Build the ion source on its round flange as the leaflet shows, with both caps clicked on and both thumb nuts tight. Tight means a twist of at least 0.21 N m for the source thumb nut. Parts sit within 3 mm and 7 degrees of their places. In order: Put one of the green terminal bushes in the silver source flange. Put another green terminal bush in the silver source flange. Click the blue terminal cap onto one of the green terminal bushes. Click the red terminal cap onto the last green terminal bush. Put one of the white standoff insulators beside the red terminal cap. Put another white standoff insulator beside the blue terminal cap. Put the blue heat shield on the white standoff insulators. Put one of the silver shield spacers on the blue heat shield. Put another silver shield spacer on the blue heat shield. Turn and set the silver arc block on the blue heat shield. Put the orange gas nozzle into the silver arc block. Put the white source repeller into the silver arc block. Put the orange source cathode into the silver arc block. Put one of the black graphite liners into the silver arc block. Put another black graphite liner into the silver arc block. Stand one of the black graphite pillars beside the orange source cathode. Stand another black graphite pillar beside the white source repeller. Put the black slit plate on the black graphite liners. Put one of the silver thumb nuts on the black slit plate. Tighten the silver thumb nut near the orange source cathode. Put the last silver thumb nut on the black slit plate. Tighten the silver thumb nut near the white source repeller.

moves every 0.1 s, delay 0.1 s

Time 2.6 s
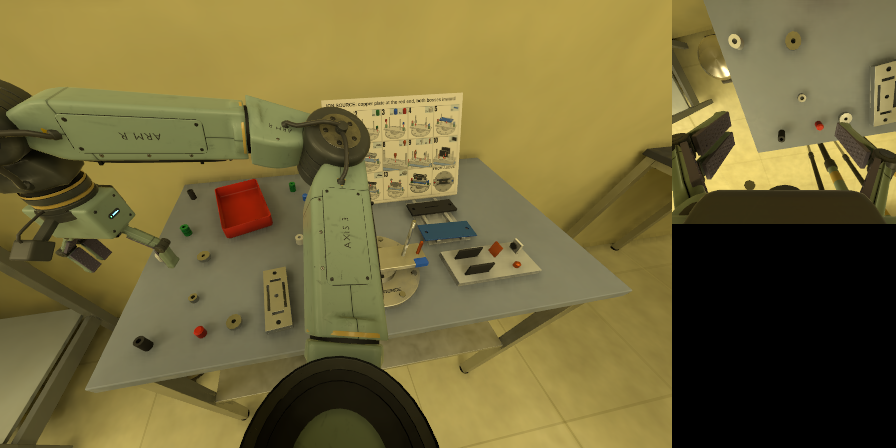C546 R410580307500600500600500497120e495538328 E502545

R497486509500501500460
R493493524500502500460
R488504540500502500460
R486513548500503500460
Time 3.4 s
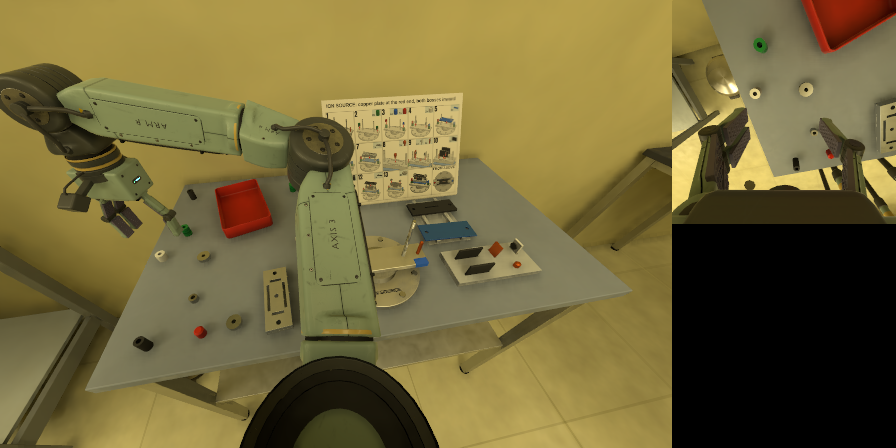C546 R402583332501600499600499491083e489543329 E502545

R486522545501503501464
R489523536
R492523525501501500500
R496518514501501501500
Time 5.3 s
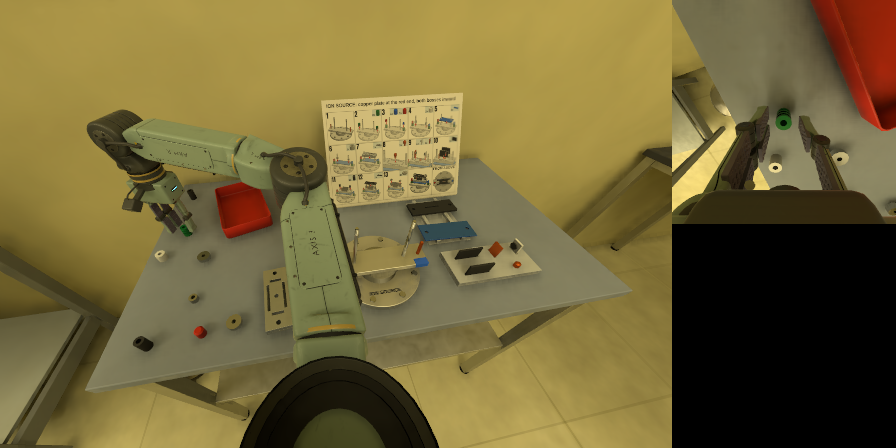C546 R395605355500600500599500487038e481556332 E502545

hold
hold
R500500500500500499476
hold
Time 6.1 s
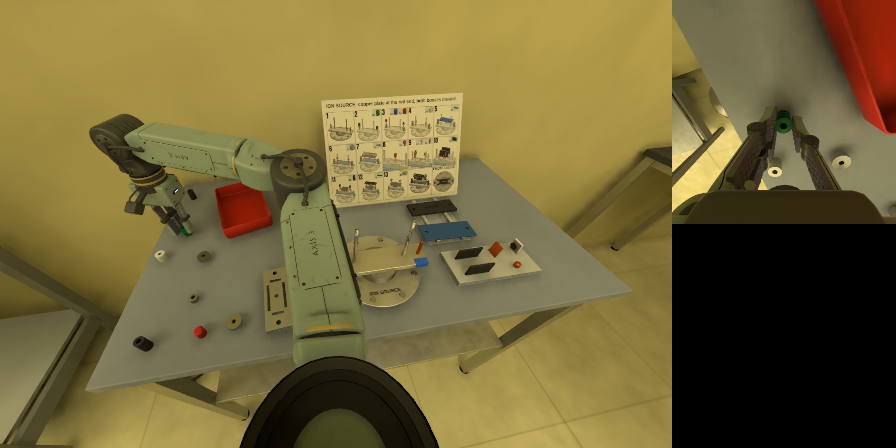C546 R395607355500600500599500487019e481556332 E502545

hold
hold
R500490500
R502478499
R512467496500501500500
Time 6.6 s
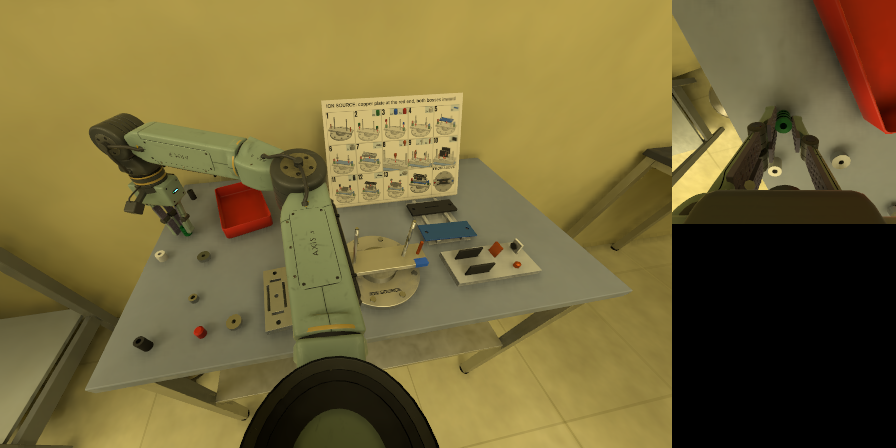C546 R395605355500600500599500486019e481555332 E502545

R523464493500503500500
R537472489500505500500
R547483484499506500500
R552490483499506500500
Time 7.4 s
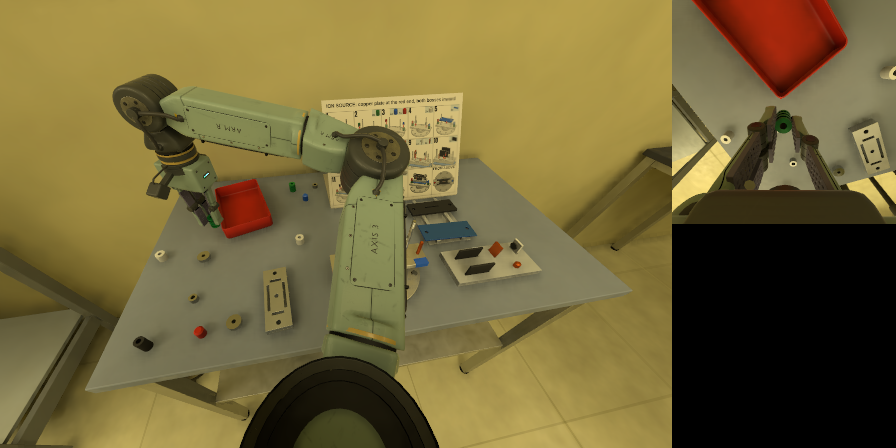C546 R427588345499600501596501474018e515546329 E502545

R553493483498506499500
R553493483499506499500
R553493483499506499500
R553493483499506500500
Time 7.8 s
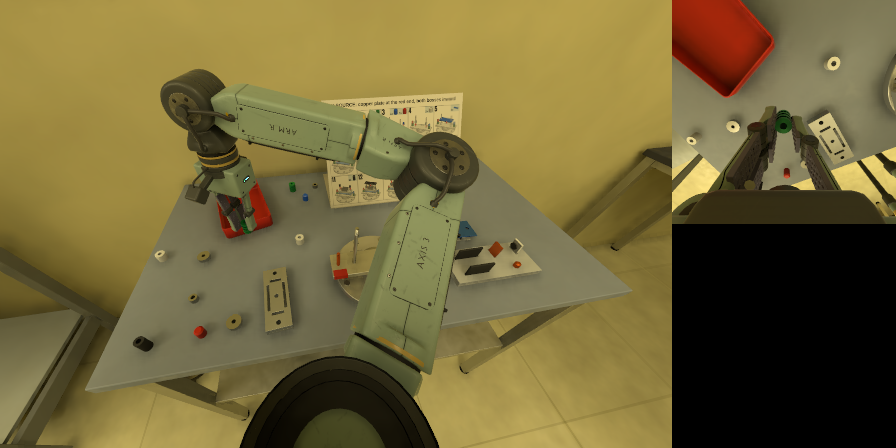C546 R450585337500600501594501465018e536545321 E502545

R553493483499506500500e546495464
R553493483499506499500e546488456
R552492482499506499500
R553493482499507499500e540503456
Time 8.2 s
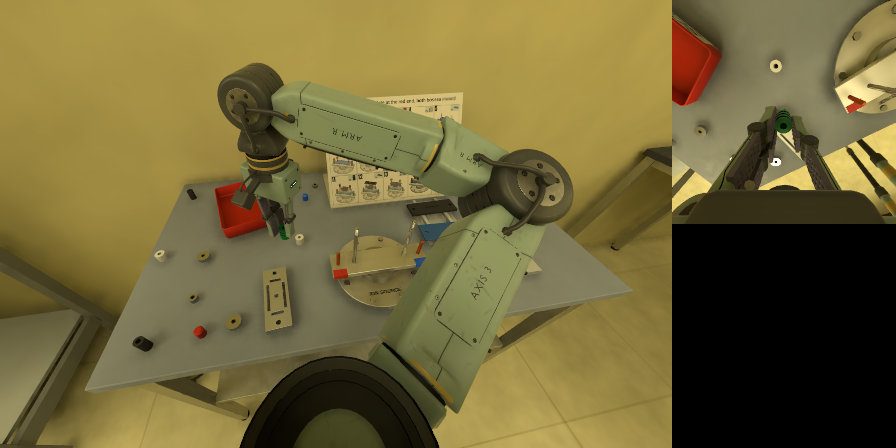C546 R473581330500600501590501457018e557543306 E502545

R552496484499506499500e537497448
R543503486499505500500e529500454
R532509489499504500500e521507467
R518510495e511508484
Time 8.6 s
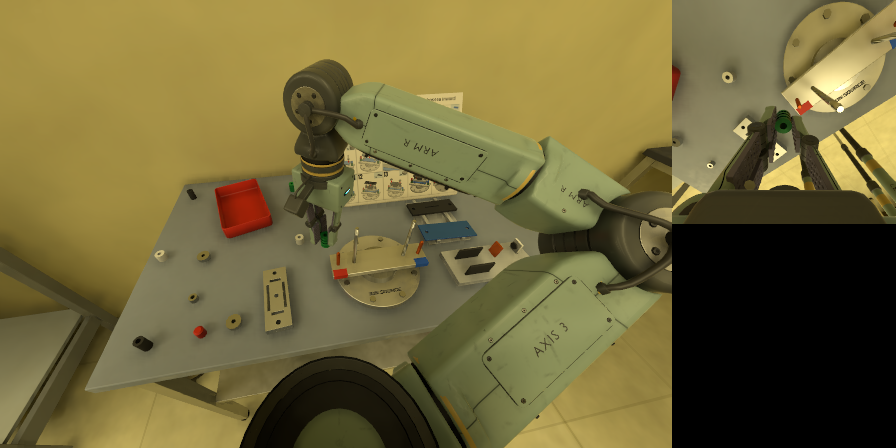C546 R494580323500600500586501449019e573544285 E502545

R506508499e504505496
R501504500e501502500
Re500501500
hold
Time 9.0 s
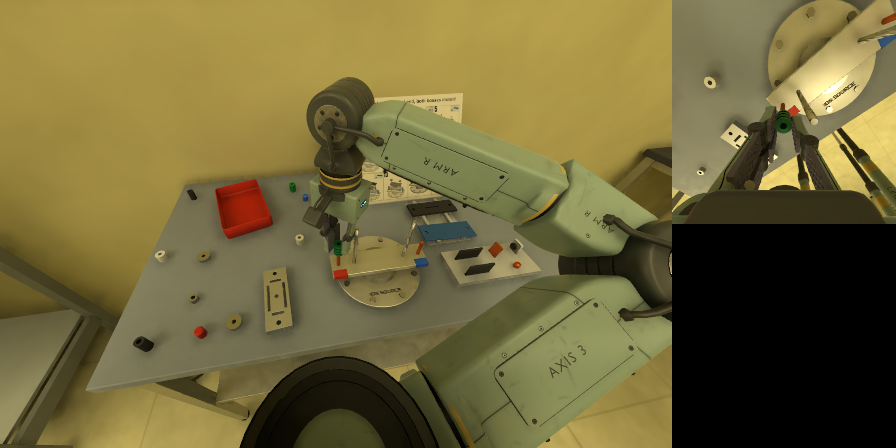C546 R499584321500600500585500448019e576547281 E502545

hold
hold
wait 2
R499501501
R499502501
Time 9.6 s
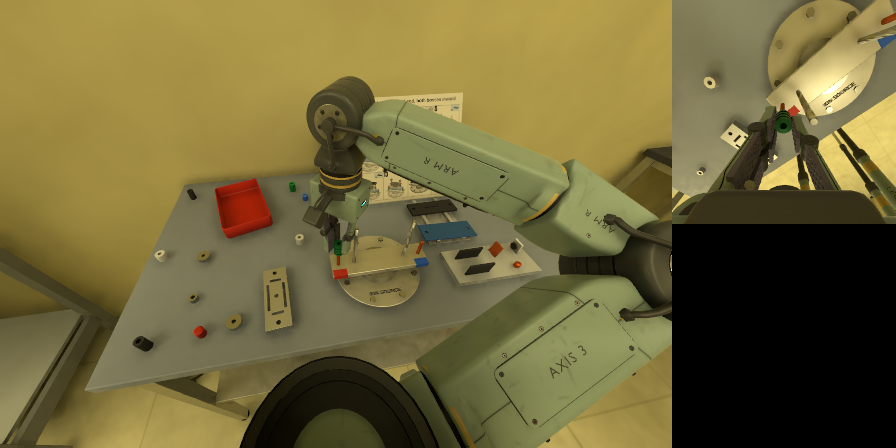C546 R499584322500600500585500448019e576547281 E502545

R500503501
R500505501
R500505500
R500504500
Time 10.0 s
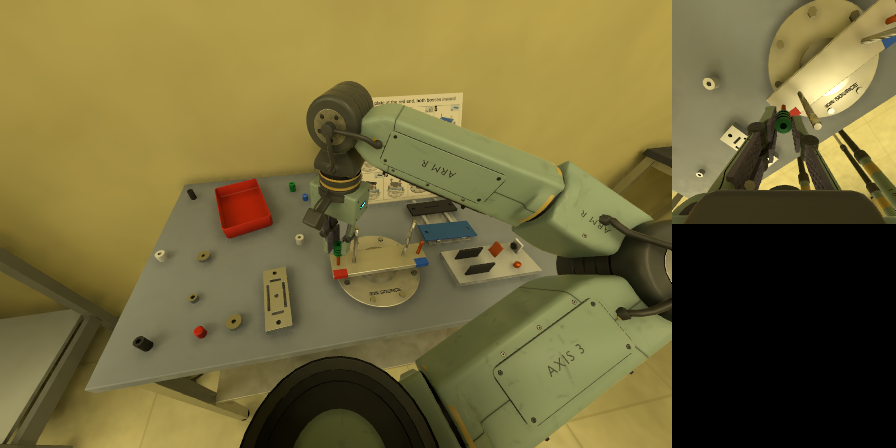C546 R499585322500600500585500448019e576547282 E502545

R500502500
R500501500
hold
hold
R500507500
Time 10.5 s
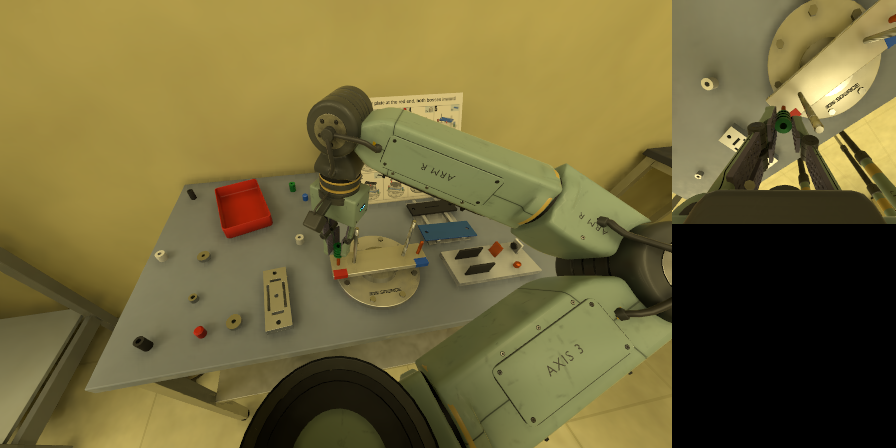C546 R499586322500600500585500448019e576548281 E502545

R500515500
R500517500
R500515500
R500512500
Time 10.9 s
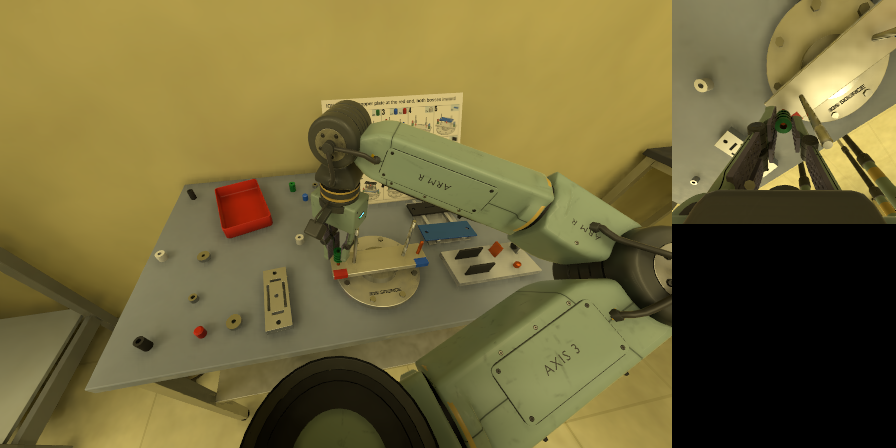C546 R499591322500600499585500448019e577550282 E502545

R500509500
R500504500
hold
hold
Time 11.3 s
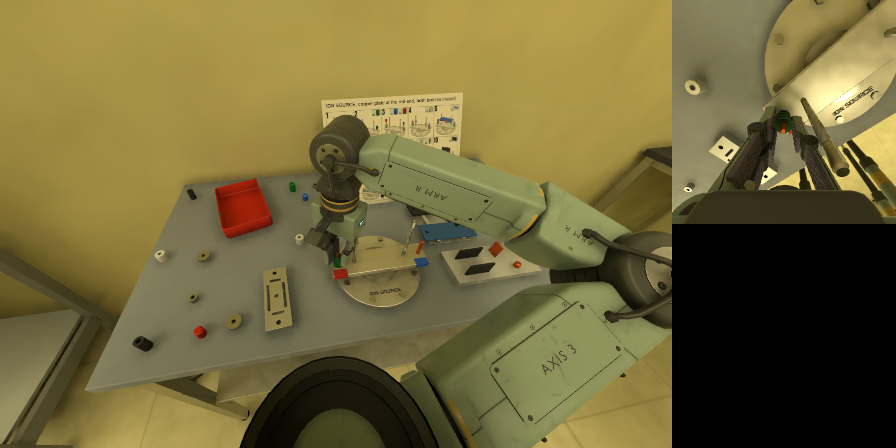C546 R499595322500600500585500448018e578552282 E502545

R500500500500500500513
hold
hold
hold
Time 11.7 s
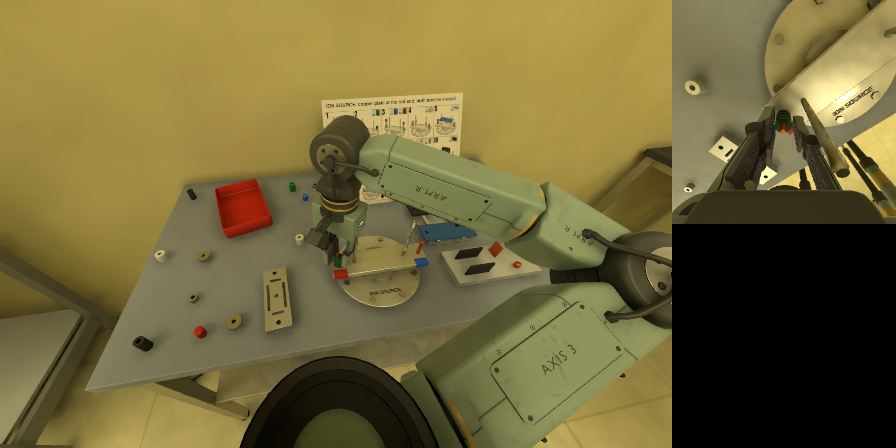C546 R499595322500600500585500448026e578552282 E502545

hold
hold
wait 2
R500491500
R500479500500500500506
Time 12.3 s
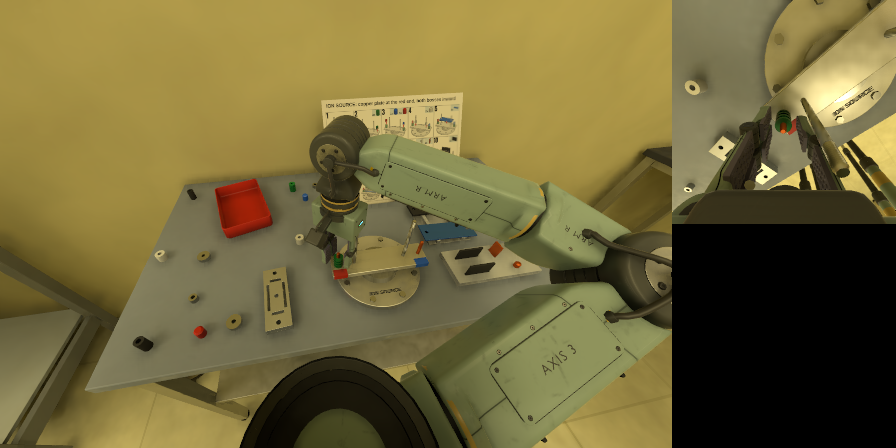C546 R499595322500600500585500448032e578552282 E502545

R499465501
R499454502500501500500
R498449505500502500500
R496450509500502500500e485470505
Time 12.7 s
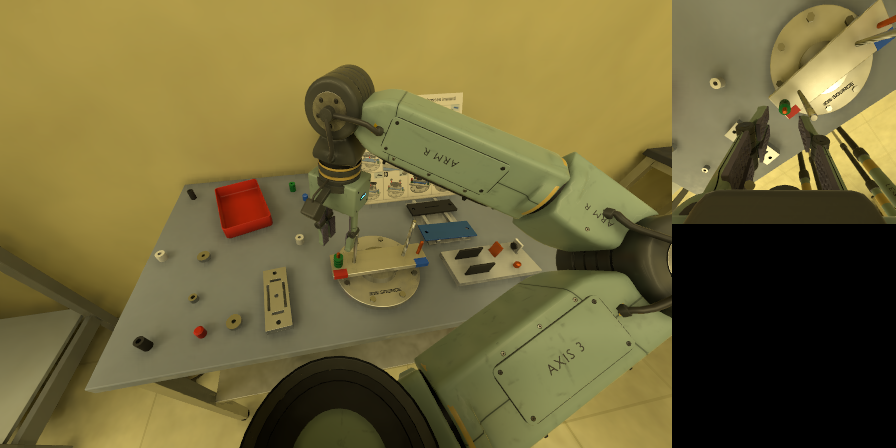C546 R498578323500600500585500447038e575546282 E502545

R492459517500503500500
R488472526500506499500
R484492537500508499500
R480510543500510500500
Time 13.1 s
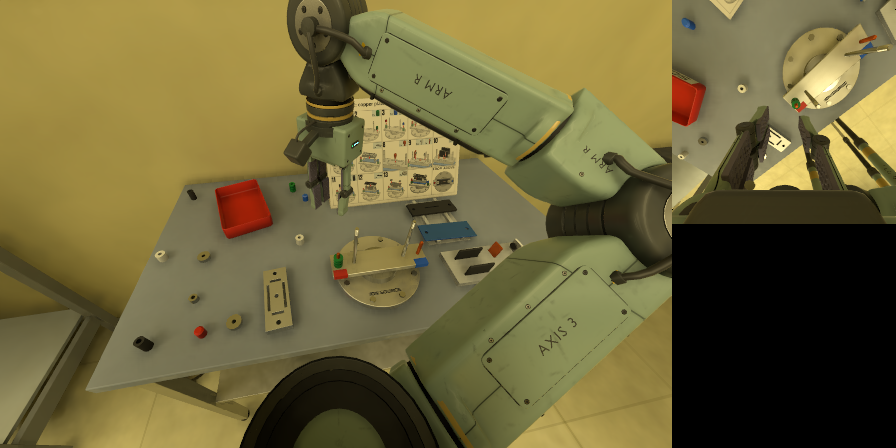C546 R494562332500600500581500441038e568534287 E502545

R479519545500510500500
R480519546501510500500
R479520547501510500500
R479520546501510500500
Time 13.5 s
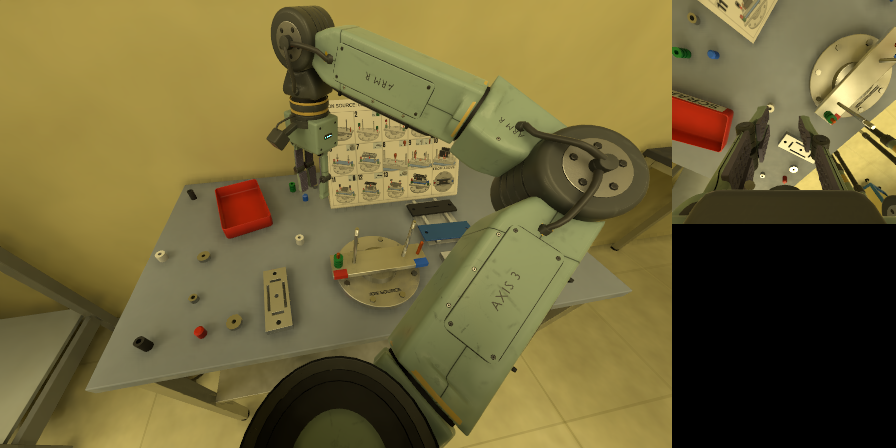C546 R485570351500600499571499430038e557533299 E502545

R479520547502511500500
R480520546502510500500
R479520546501510501500
R479521547501511500500
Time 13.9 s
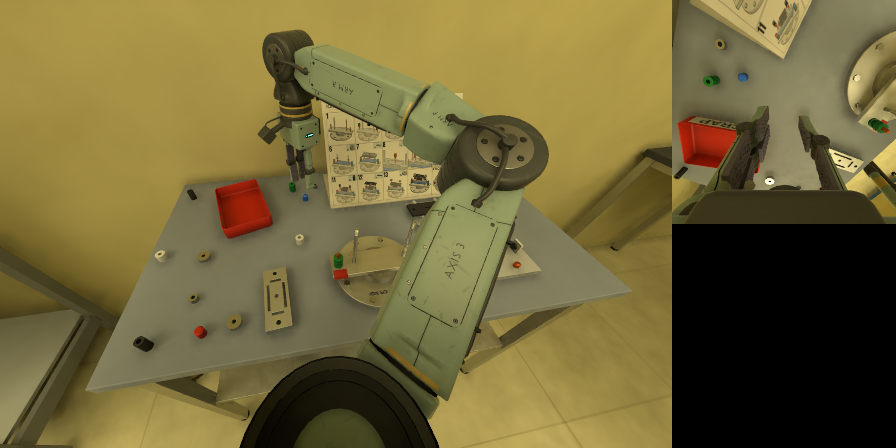C546 R476578371500600499560499420038e544535312 E502545

R479521547501511500500
R478520547502510500500
R479521546502510500500
R480524544501510500500
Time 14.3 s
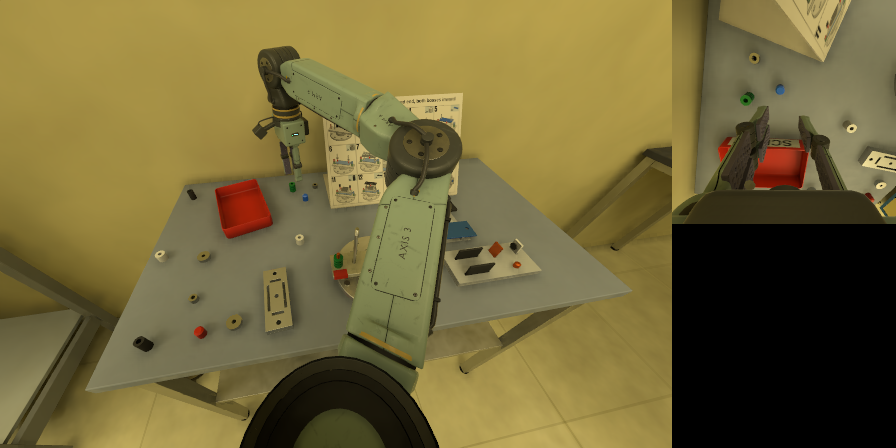C546 R467586391500600499546499411038e528541324 E502545

R485525535501507500500
R489524525502505500500
R495518514
R499511505
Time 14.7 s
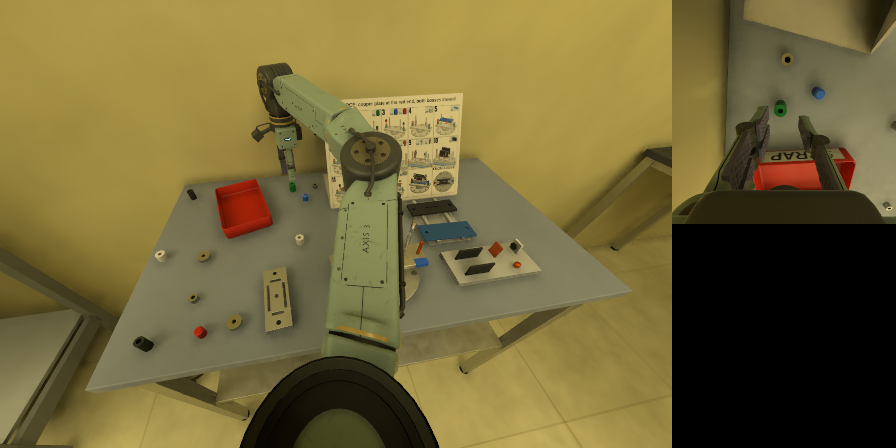C546 R461596404500600499537499407038e511548330 E502545

R500505501
R500502500
hold
hold
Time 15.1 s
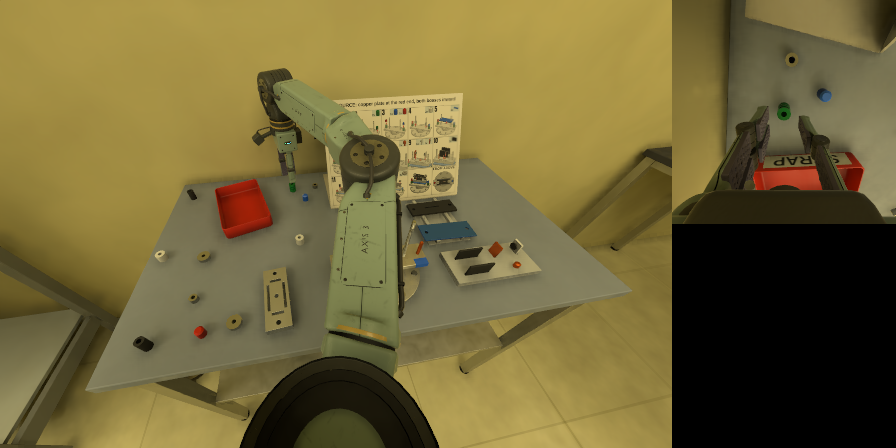C546 R461598405500600500537500407038e511550331 E502545

hold
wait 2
R500506500
R500512500
R500517500
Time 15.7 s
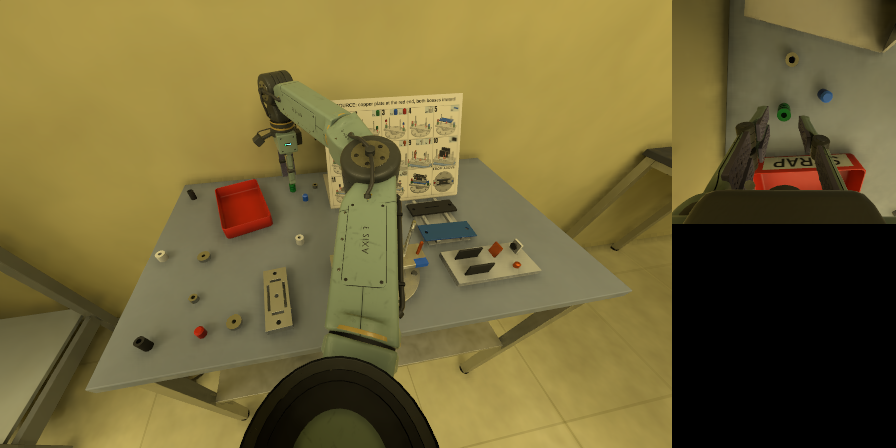C546 R461600405500600500537500407038e511550331 E502545

R501518500
R501515500
R500510500
R500505500
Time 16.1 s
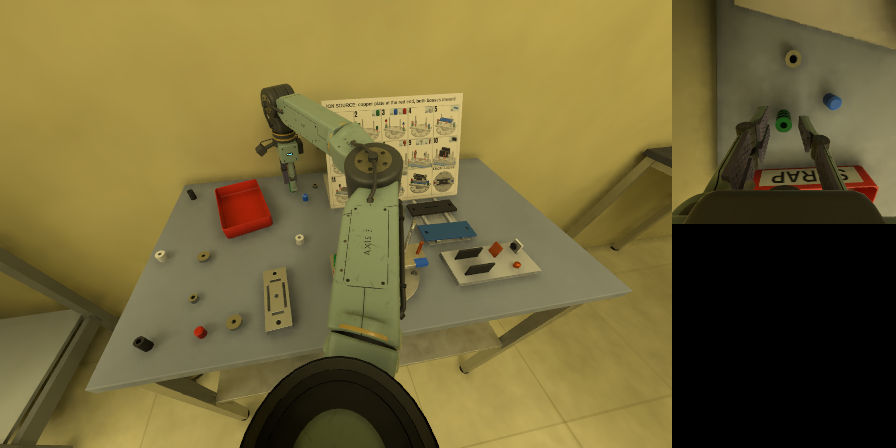C546 R461606405500600500537500407038e513553331 E502545

hold
hold
R500499500500501500477
hold
hold
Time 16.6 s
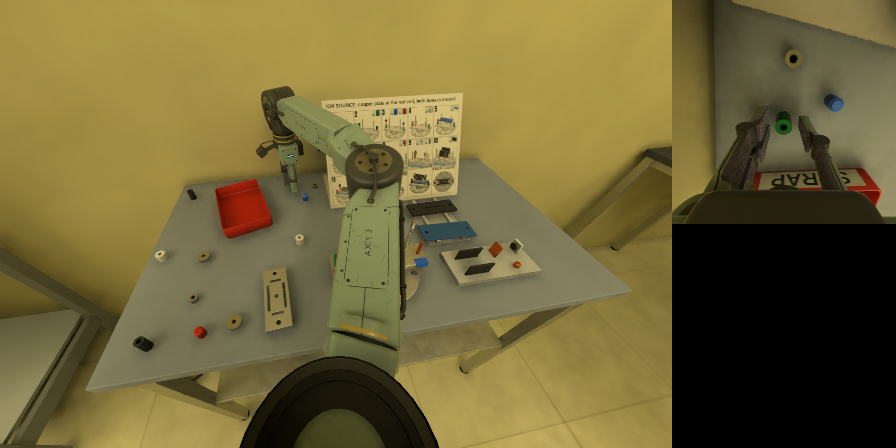C546 R461607405500600500537500407038e513554332 E502545

hold
hold
hold
hold
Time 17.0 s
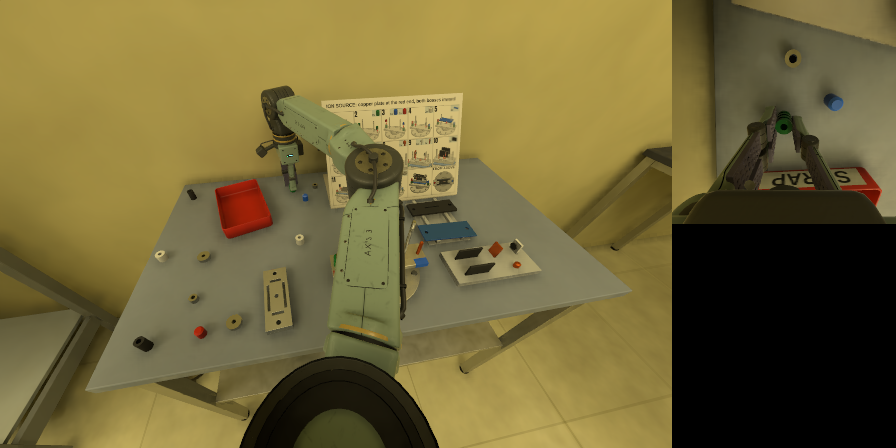C546 R461607405500600500537500407019e513554332 E502545

R500500500500500500495
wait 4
R501491498
R503480495
R511470484
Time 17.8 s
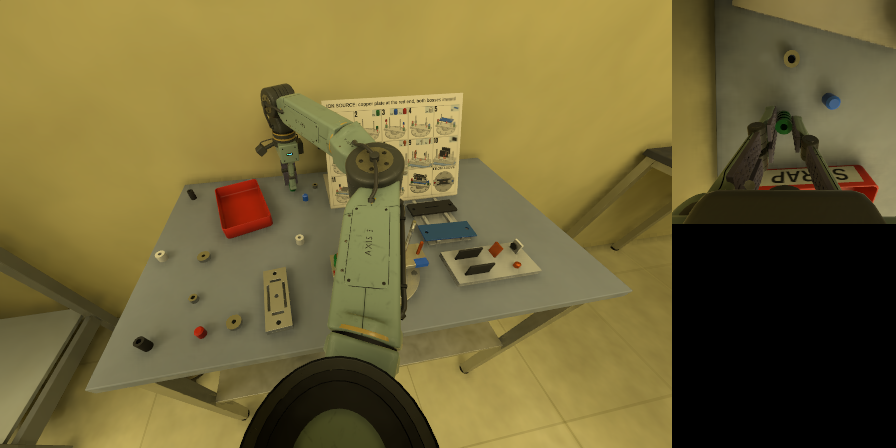C546 R461604404500600500536500407019e514553331 E502545

R518467472
R524467465499501500500
R526470462e539477477
R529475461499502500500e539478474
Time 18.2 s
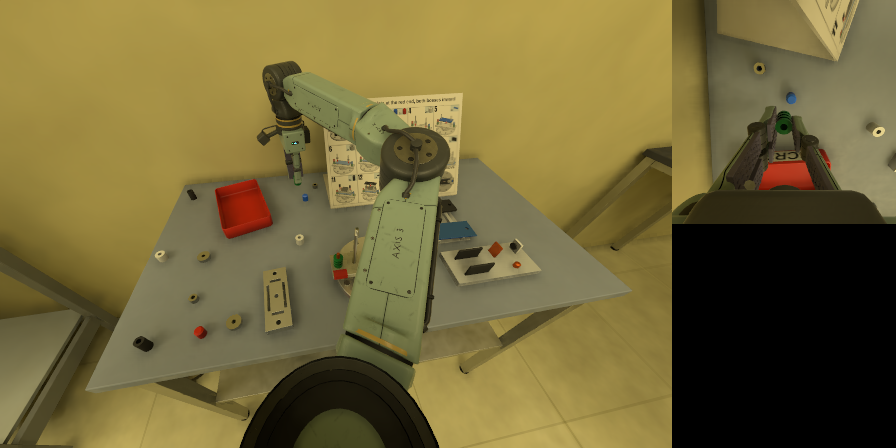C546 R469591392500600501536501407019e526544326 E502545

R531477460
R533479460498501500500
R534482461498501500500
R536484462498502500500
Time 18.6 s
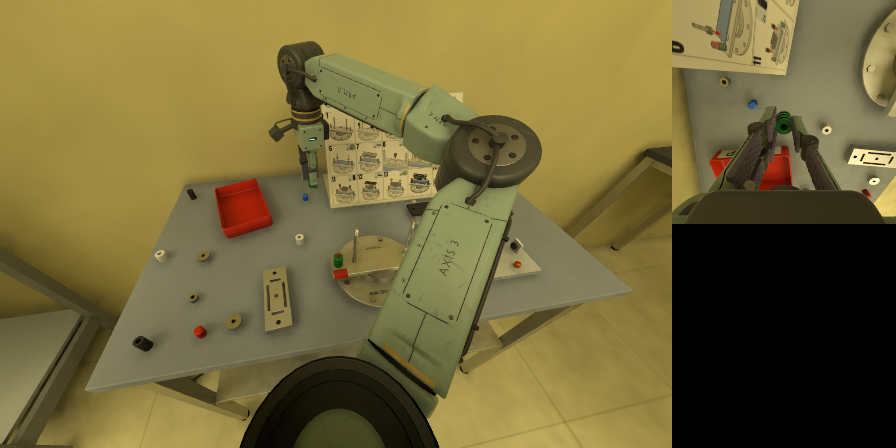C546 R483581375500600501534501406018e544536313 E502545

R538483462499502500500
R538483464
R539483465499501500500
R541483467
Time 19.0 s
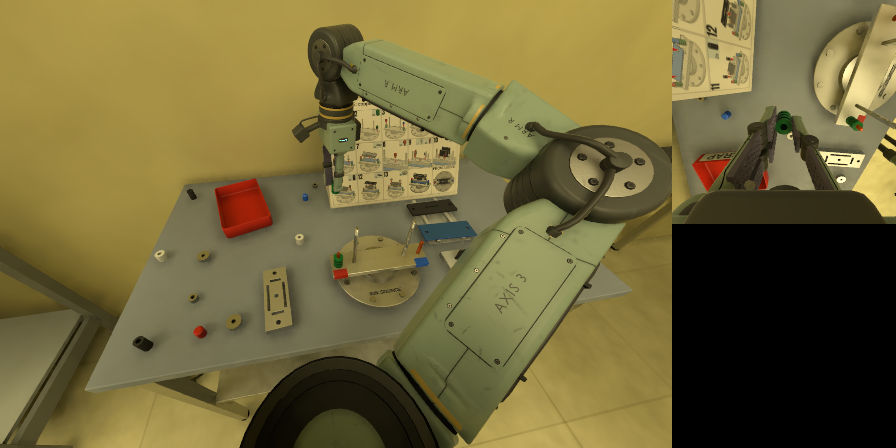C546 R499574359500600501532501405018e559532297 E502545

R542483468499502500500
R542484469
R544483470499502500500
R544484472
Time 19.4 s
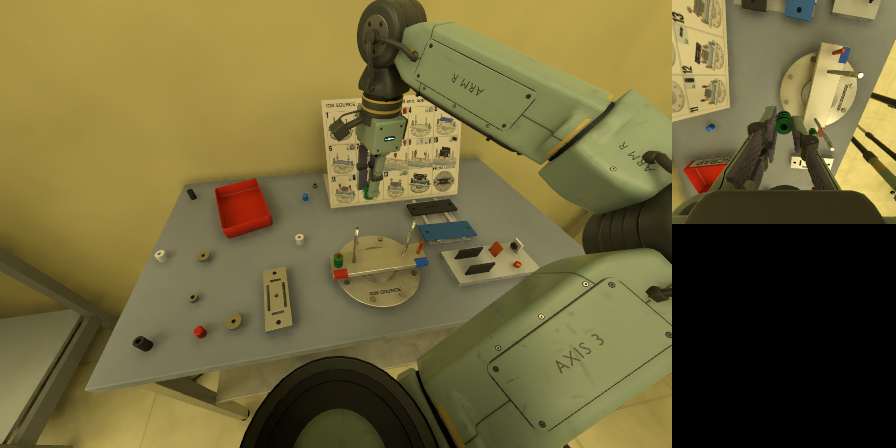C546 R517566345500600501530501405018e570532279 E502545

R545486472498501500500e515503462
R545495474
R544506477499501499500
R531526485
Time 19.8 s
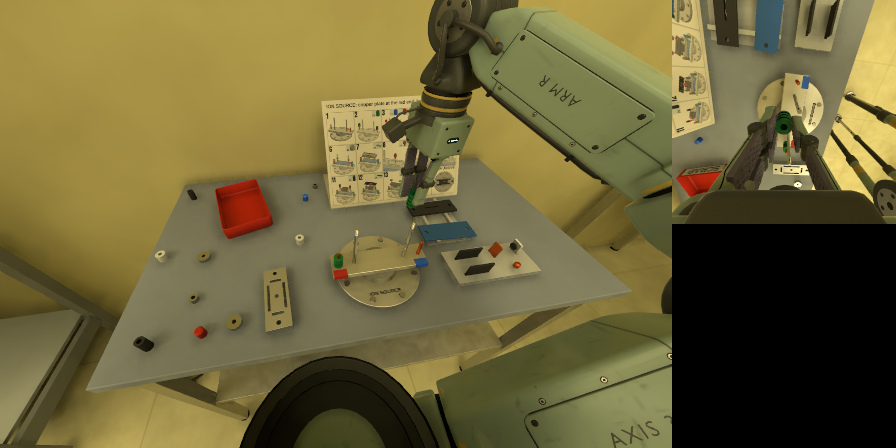C546 R537563334499600500528500404018e578535262 E502545

R520543491500501500500e510518476
R510545496e505508479
R505536498e503505487
R501523499e503507495
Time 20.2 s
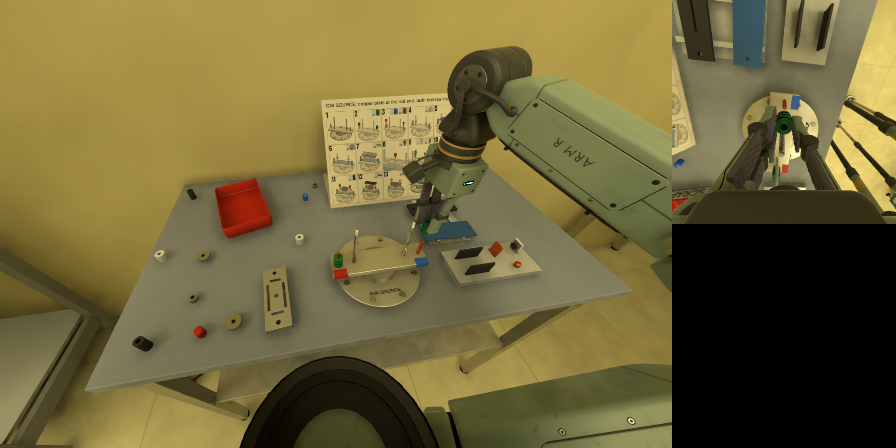C546 R545579330500600500527500404018e582541252 E502545

R500512500
R500504500
hold
hold
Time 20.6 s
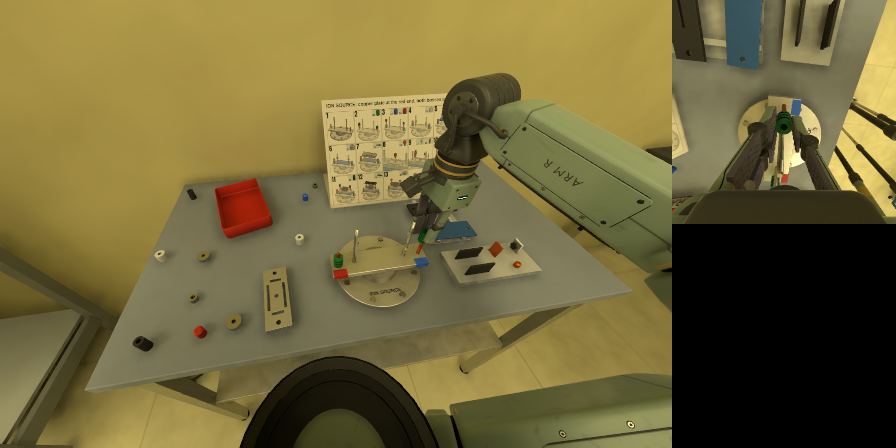C546 R545584330500600500527500404018e583543250 E502545

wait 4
R500501500
hold
R500503500
R500505500
R500505500
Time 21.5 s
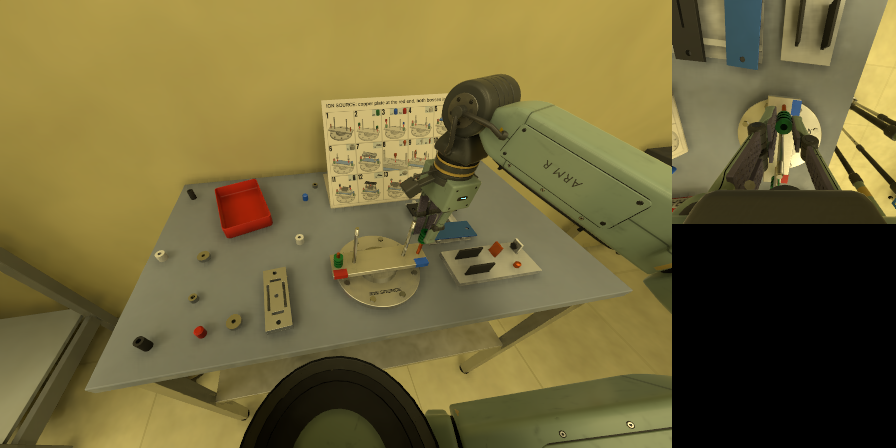C546 R545584330500600500527500404018e583544250 E502545

R500504500
hold
R500501500
hold
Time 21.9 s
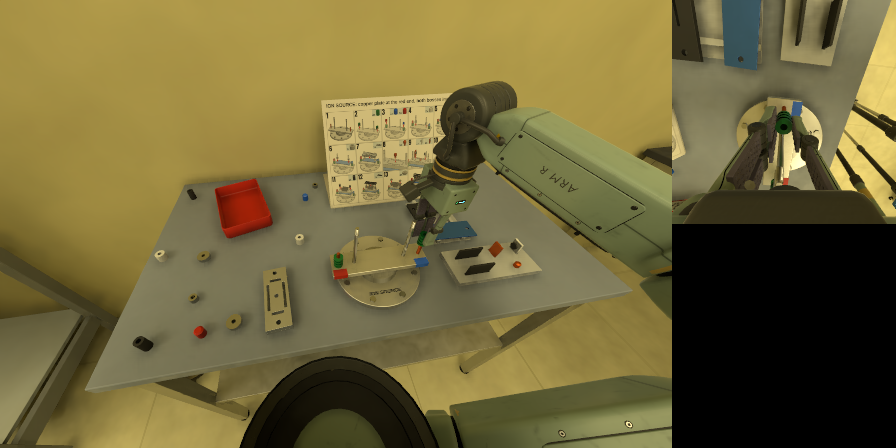C546 R545586330500600500527500404018e583545250 E502545

hold
R500508500
R500515500
R500517500
R500515500
